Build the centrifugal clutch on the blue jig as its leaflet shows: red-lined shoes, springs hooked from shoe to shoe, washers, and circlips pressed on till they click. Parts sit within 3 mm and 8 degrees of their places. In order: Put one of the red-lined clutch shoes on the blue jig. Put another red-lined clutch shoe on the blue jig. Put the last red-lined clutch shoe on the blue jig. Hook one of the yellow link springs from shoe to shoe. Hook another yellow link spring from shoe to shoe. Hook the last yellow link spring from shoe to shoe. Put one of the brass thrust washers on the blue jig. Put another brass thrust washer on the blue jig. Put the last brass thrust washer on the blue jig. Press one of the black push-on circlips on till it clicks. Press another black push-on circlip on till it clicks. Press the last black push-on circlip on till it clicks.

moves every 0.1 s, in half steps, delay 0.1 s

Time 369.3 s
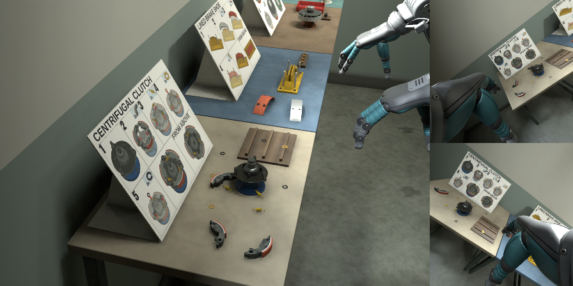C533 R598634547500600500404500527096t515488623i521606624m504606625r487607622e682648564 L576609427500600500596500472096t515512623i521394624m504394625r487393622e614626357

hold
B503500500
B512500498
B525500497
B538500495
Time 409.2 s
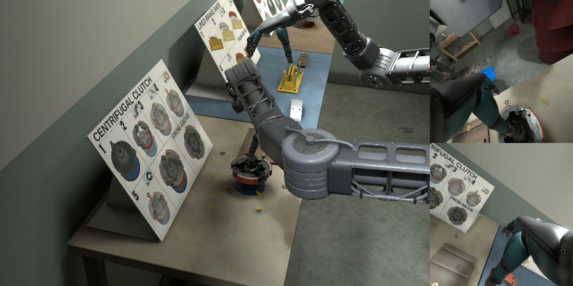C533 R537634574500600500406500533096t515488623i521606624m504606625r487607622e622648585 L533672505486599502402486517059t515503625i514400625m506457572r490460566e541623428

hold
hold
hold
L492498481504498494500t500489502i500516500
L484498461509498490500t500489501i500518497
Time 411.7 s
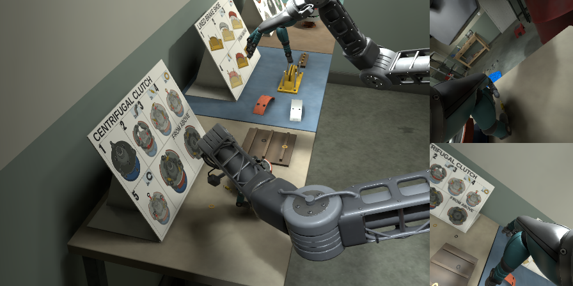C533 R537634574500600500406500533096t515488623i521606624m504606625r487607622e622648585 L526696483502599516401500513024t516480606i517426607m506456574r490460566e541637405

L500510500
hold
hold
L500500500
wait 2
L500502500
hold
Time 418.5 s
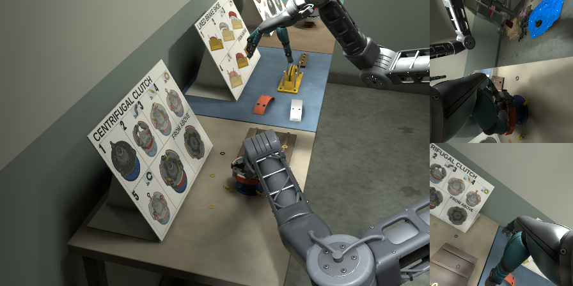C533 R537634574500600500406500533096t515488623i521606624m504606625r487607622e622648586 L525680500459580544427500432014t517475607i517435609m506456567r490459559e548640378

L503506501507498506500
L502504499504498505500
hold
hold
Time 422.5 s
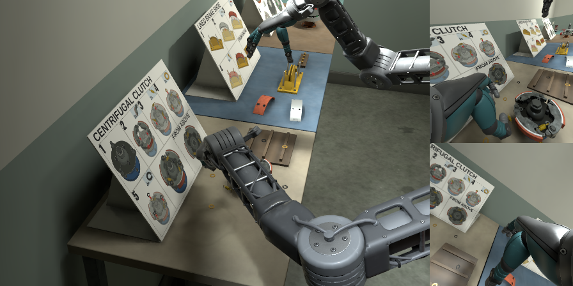C533 R537634574500600500406500533096t515488623i521606624m504606625r487607622e622648586 L504678500532590531565504424023t516480606i516426607m506457574r490460566e544636384

L500552500499496498500
L501530502
L500512500
hold
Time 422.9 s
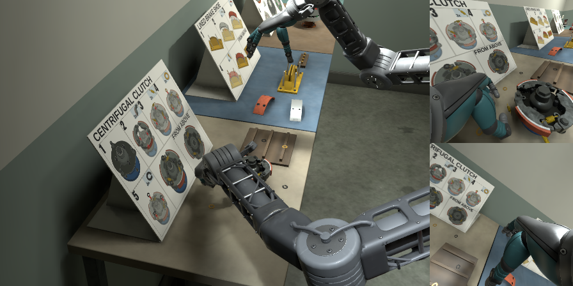C533 R537634574500600500406500533096t515488623i521606624m504606625r487607622e622648586 L504690500534589531568500427023t516480606i516426607m506457574r490460566e545639386

hold
hold
L506510509
L513522516
L516526517
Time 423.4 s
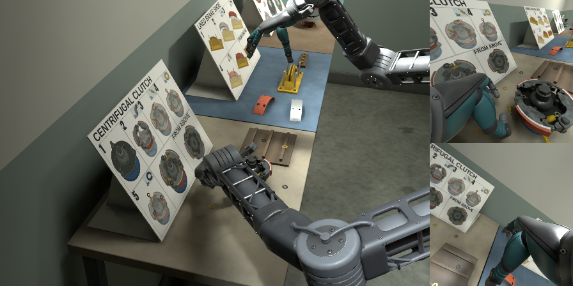C533 R537634574500600500406500533096t515488623i521606624m504606625r487607622e622648586 L504690500533589531568500427023t516480606i516426607m506457574r490460566e545640387

L512524514
L507520508
L504516505
L501512502
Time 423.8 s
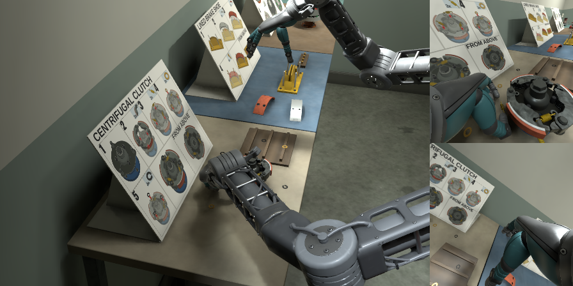C533 R537634574500600500406500533096t515488623i521606624m504606625r487607622e622648586 L507696503534589531568500427023t516480606i516426607m506457574r490460566e545642389

L501510502
hold
hold
L499500498
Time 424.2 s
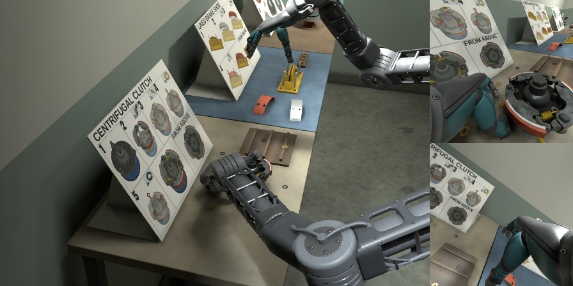C533 R537634574500600500406500533096t515488623i521606624m504606625r487607622e622648586 L507697504533589531568500427023t516480606i516426607m506457574r490460566e545643389

hold
hold
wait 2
L501502502
hold
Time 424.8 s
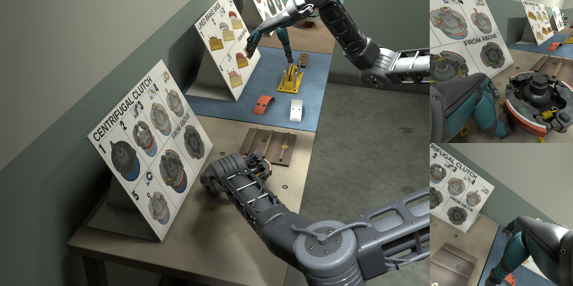C533 R537634574500600500406500533096t515488623i521606624m504606625r487607622e622648586 L507697504533589531568500427023t516480606i516426607m506457574r490460566e545643389

hold
hold
hold
L500502500
hold
L502502499
hold
L503504501
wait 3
L500498500t501500501
L499496498
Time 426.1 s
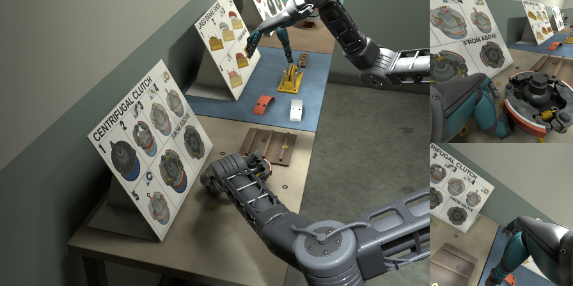C533 R537634574500600500406500533096t515488623i521606624m504606625r487607622e622648586 L507698504533589531568500427023t516480606i516426607m506457574r490460566e545643389

L499494498
L499494498
L500494500t500500499
hold
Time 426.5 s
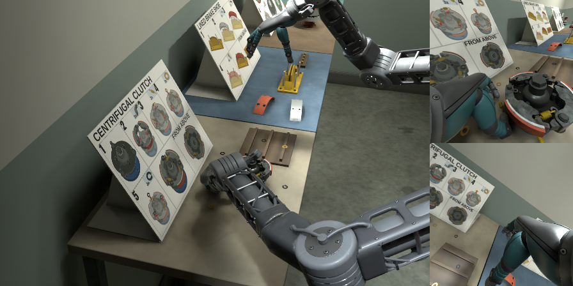C533 R537634574500600500406500533096t515488623i521606624m504606625r487607622e622648586 L507697503533589531568500427024t517480607i516426607m506457574r490460566e545643389

hold
Lt500496500i501505500
hold
Li501505500
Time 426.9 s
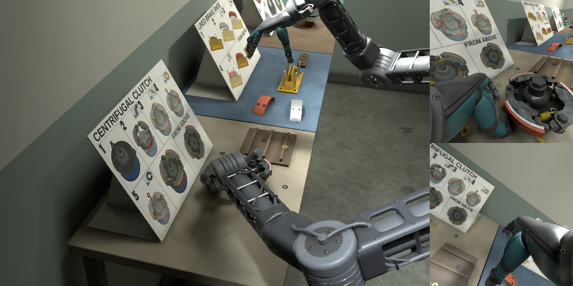C533 R537634574500600500406500533096t515488623i521606624m504606625r487607622e622648586 L507697504533589531568500427020t517478606i517429607m506457574r490460566e545643389

Lt500497500i500505500
Li500504500
Lt500498500i500504500
Lt500497500i500505500
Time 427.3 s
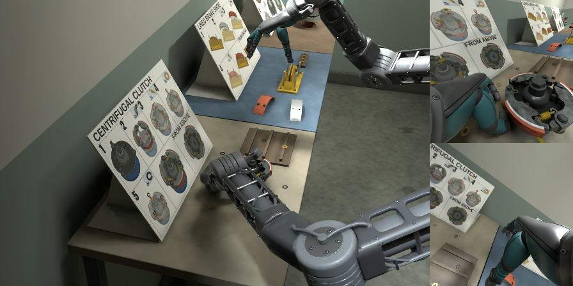C533 R537634574500600500406500533096t515488623i521606624m504606625r487607622e622648586 L507697504533589531568500427014t517475606i517434607m506457574r490460566e545643389

Lt500496500
Li501505500
Lt501496500i501505500
Li501505500
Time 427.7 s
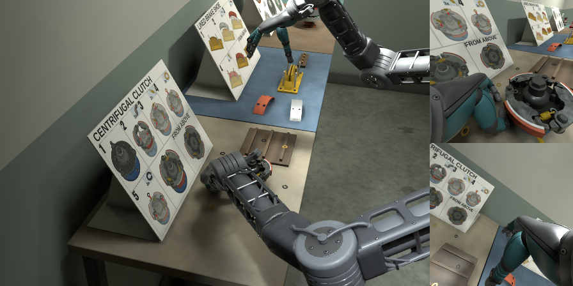C533 R537634574500600500406500533096t515488623i521606624m504606625r487607622e622648586 L507697504533589531568500427007t517471606i518440608m506457574r490460566e545643389

Lt500496500i500505500
Lt500496500i500505500
Lt500496500i501505500
Lt500496500
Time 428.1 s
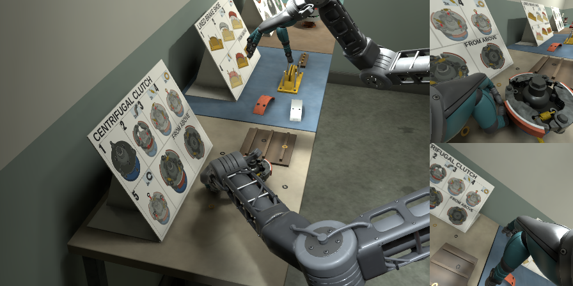C533 R537634574500600500406500533096t515488623i521606624m504606625r487607622e622648586 L507697504533589531568500427000t518466606i519446608m506457574r490460566e545643389

Lt500497500i500503500
Lt500497500
Lt500497500
Lt500495500
Lt500495500
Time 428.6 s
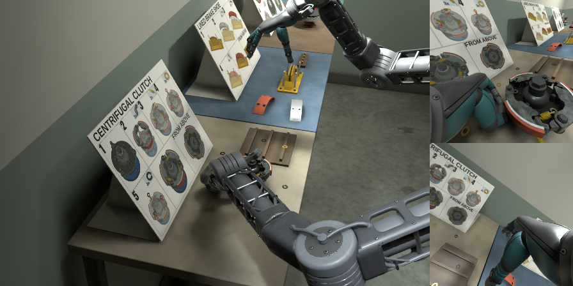C533 R537634574500600500406500533096t515488623i521606624m504606625r487607622e622648586 L507697504533589531568500427000t518462607i519449608m506457574r490460566e545643389

Lt500499499i500502499
L500498500t501499498i501503498m500500499r500500499
L497484497t500504499i500497499
L491466495499500503500t499511501i498486500m500499500r500501500
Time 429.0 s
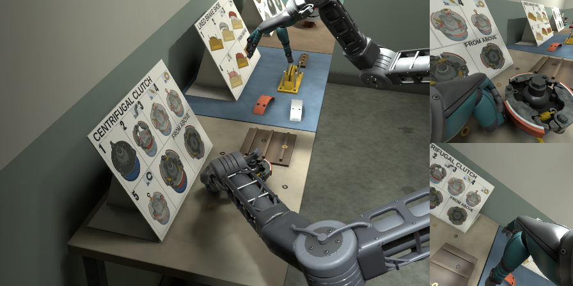C533 R537634574500600500406500533096t515488623i521606624m504606625r487607622e622648586 L507696504533589531568500427000t518461607i519449608m506457573r490460565e545643389

R500500500 L486454486494500507500t499517500i498482500m500500501r500500501
L480452478489500511500t499515501i497482500
L477458470483500518500t500510501
L476464467480500521500t500504500i499495500
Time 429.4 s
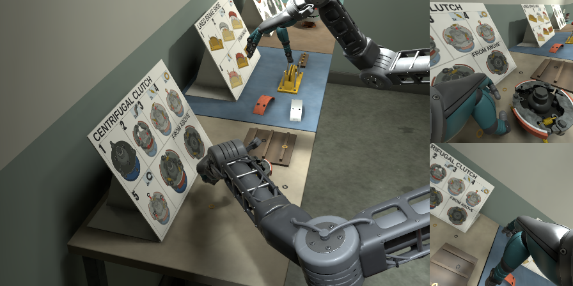C533 R537634574500600500406500533096t515488623i521606624m504606625r487607622e622648586 L504687500528592526568500427019t517477607i517429608m506456574r490460566e544639387

L475468465479502523500t500502499
L475470465477502524500
L476468467477500522500
L476470469479500522500e493464494
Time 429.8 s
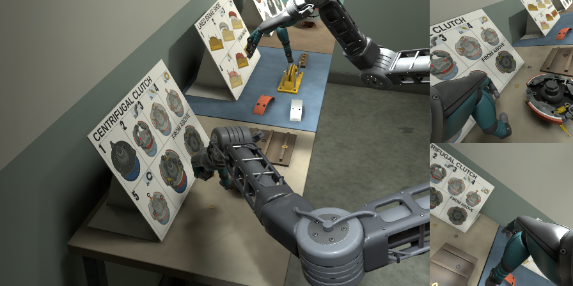C533 R537634574500600500406500533096t515488623i521606624m504606625r487607622e622648586 L498681492512599511568500426023t517480607i516426608m506457574r490460566e543632384

L481476473483500518500
L485482478486500514500
L493490488492500507500
hold
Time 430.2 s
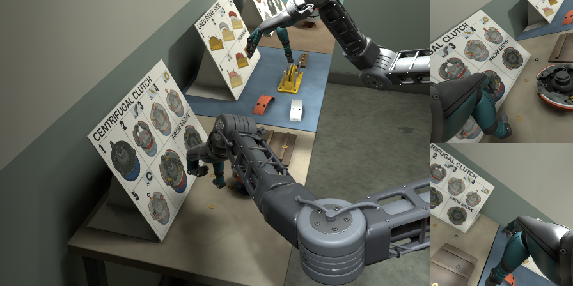C533 R537634574500600500406500533096t515488623i521606624m504606625r487607622e622648586 L494676486500600500568500427023t517480607i516426608m506457574r490460566e542626383

L500500500
hold
L501500502500502500500t501495500i501505500
L505508511500514494500
L509516522498530486500t500495500i501505500
L512526536498548475500i501505500
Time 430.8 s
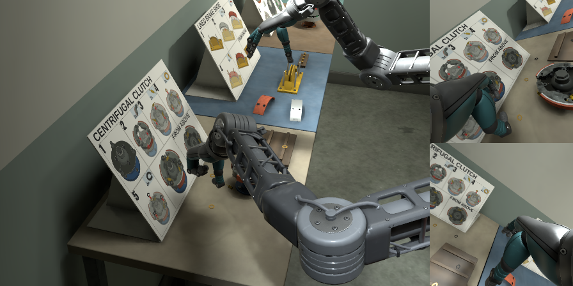C533 R537634574500600500406500533096t515488623i521606624m504606625r487607622e622648586 L494677487501600499565499424018t517477607i517430608m506457574r490460566e542626384

L516532545500560468500i500504500
L520534548504568466500t500498500
L520534550507568465500t501497500
L518530544511558468500t500500499i500502499
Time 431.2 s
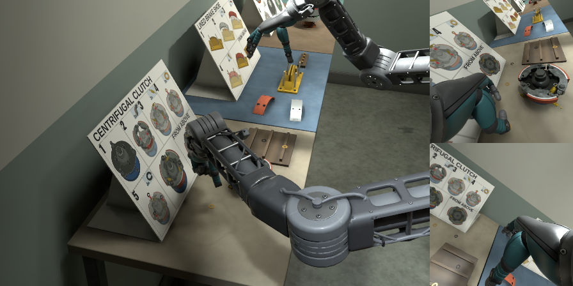C533 R537634574500600500406500533096t515488623i521606624m504606625r487607622e622648586 L498683495521598495529489405013t517474607i517435608m506457574r490460566e540631398

L515526537511546474500t500499499i501503499m500500497r500500497
L511522526511538478500i500501500m499500500r500500499
L508518519508528484500t500497499i500502499m500500499r500500499
L505510513504518490500t500499501i499498501m500500502r500500502
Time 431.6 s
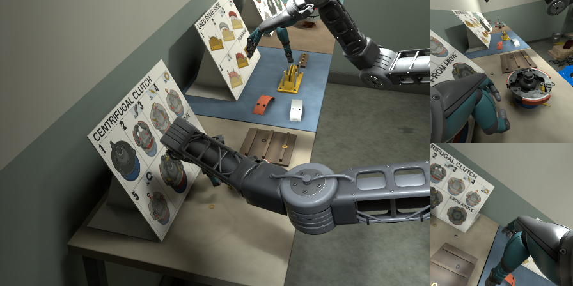C533 R537634574500600500406500533096t515488623i521606624m504606625r487607622e622648586 L502688503538592492492495401010t517472606i518437607m506457572r490460564e542635421

L501508508501512493500
L500508506501510493500
L506504504502508495500e536468595
L508500503e525480561
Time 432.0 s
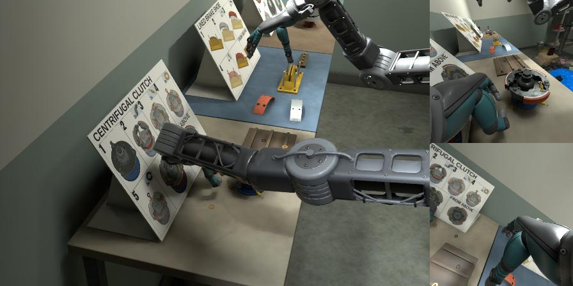C533 R537634574500600500406500533096t515488623i521606624m504606625r487607622e622648586 L503690505544589490481499402010t517471607i517435608m506457574r490460566e547632439

L501498497500502500500e513492521
L498500496e502498506
Le500498500
hold
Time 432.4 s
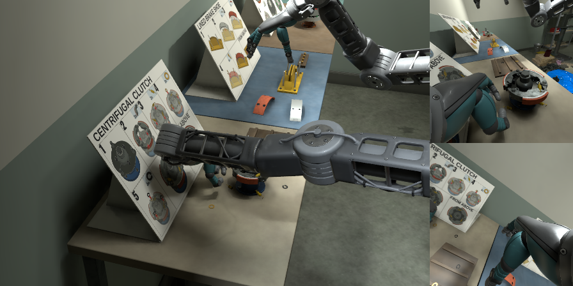C533 R537634574500600500406500533096t515488623i521606624m504606625r487607622e622648586 L504690505544589490478500402010t517471607i517435608m506457574r490460566e550629447

hold
hold
L499502498
L503510501e483520457
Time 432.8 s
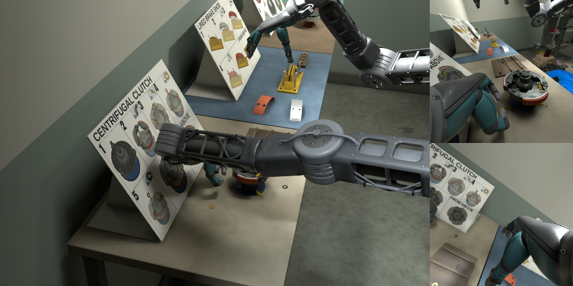C533 R537634574500600500406500533096t515488623i521606624m504606625r487607622e622648586 L504690505544589490478500402010t517471607i517435608m506457574r490460566e550629447

L511516500e469534424
L517520495
L518520497
L516522502
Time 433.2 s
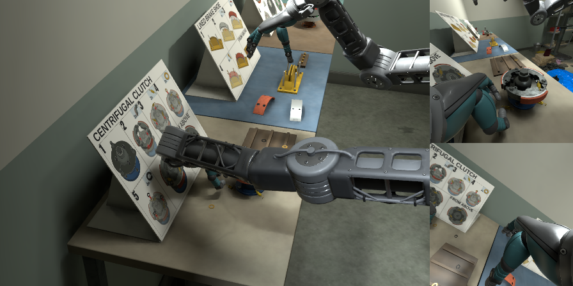C533 R537634574500600500406500533096t515488623i521606624m504606625r487607622e622648586 L506692505544589490478500402010t517471607i517435608m506457574r490460566e546634436

L512520502
L506516498
L503512497
L502510499
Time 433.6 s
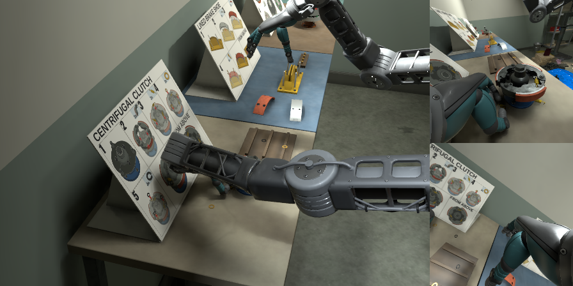C533 R537634574500600500406500533096t515488623i521606624m504606625r487607622e622648586 L508697505544589490478500402010t517471607i517435608m506457574r490460566e546637432

hold
hold
L500502500
hold
Li500500499
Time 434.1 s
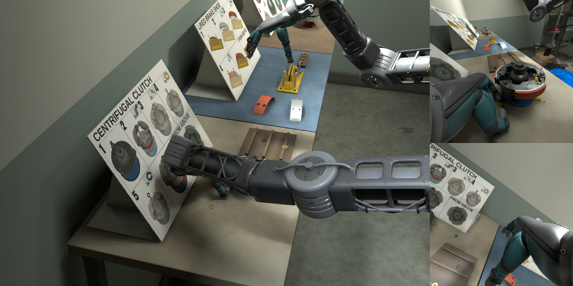C533 R537634574500600500406500533096t515488623i521606624m504606625r487607622e622648586 L508698505544589490478500402010t517471607i517435608m506457574r490460566e546638432

L502502499
L504500500t500495500i500505500
hold
hold
Lt500498500i501505500
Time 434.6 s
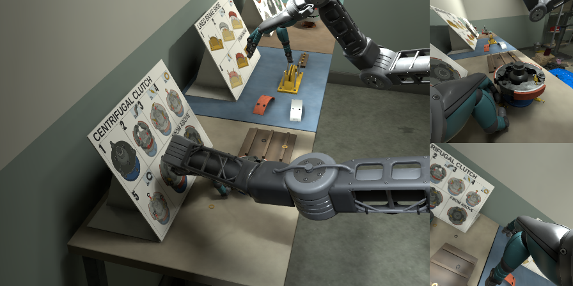C533 R537634574500600500406500533096t515488623i521606624m504606625r487607622e622648586 L509698505544589490478500402005t517468607i518438608m506457574r490460566e546638431

Li501505500
Lt500498500i501505500
L500502500t500497500i500505500
Li500505500
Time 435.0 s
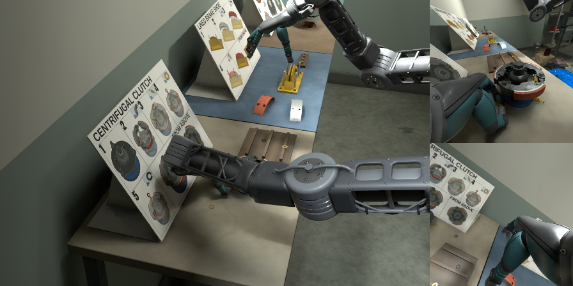C533 R537634574500600500406500533096t515488623i521606624m504606625r487607622e622648586 L509698505544589490478500402000t517465607i519444608m506457574r490460566e546638431

Lt500501499i500501499
Lt500499498i501502498m500500498r500500498
Lm500500497r500500497
L500500500t500497499i500503499m500500497
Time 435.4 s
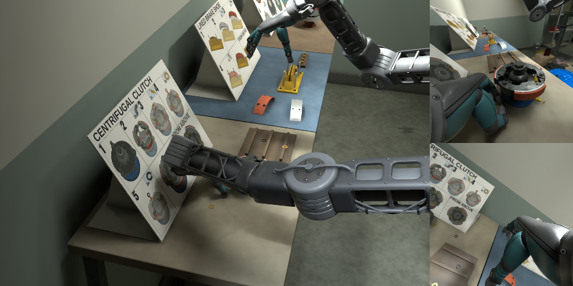C533 R537634574500600500406500533096t515488623i521606624m504606625r487607622e622648586 L509698505544589490478500402000t518465606i519446608m506457574r490460566e546638431

Lt500498500i500502500m500500497r500500497
Lm500500497r500500497
Lt500498499r500499498
L500500500
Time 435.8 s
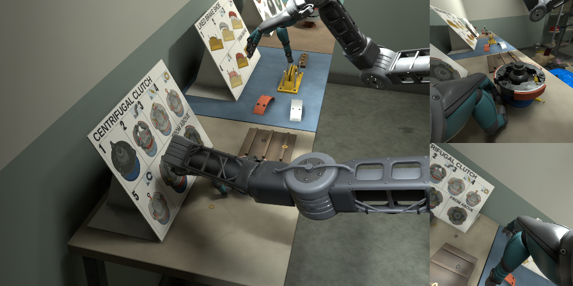C533 R537634574500600500406500533096t515488623i521606624m504606625r487607622e622648586 L509698505544589490478500402000t518465606i519446608m506457570r490460562e546638431

L498494501
L496484500
L488476498
L480472497
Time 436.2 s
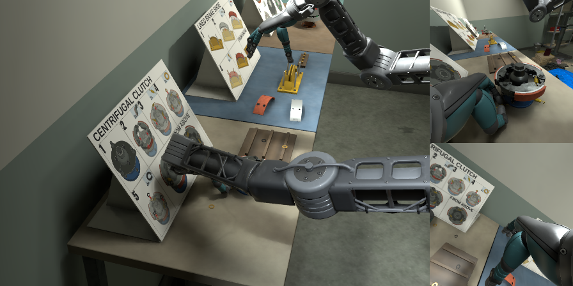C533 R537634574500600500406500533096t515488623i521606624m504606625r487607622e622648586 L509696505544589490478500402000t518464606i519446608m506457569r490459561e546638432

L471476492
R501500502 L477486492500502500500t500498499i500503498
L491496493e510486524
Le500500496
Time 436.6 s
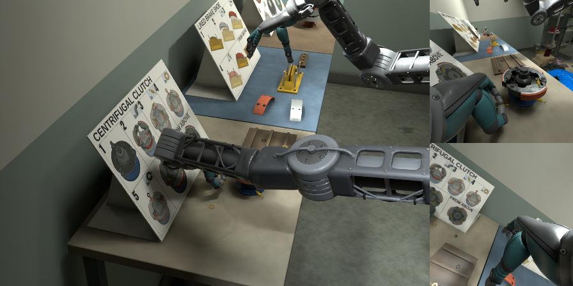C533 R537634574500600500406500533096t515488623i521606624m504606625r487607622e622648586 L504692504544589490478500402000t518464606i519446608m506457569r490459561e548632440

L500502496498500501500
hold
hold
L497500477
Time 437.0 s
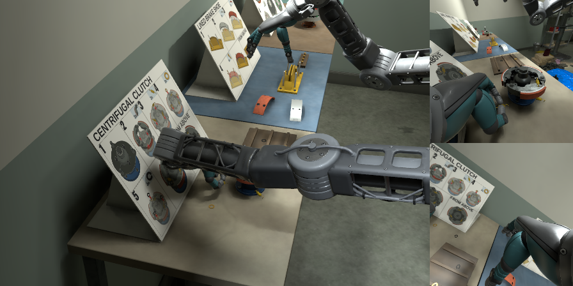C533 R537634574500600500406500533096t515488623i521606624m504606625r487607622e622648586 L504692503544589490478500403000t518464606i519447608m506457569r490459561e547633439

L496498452502502499500
L497500428502506499500
L502500426502512499500
L510502429502520499500
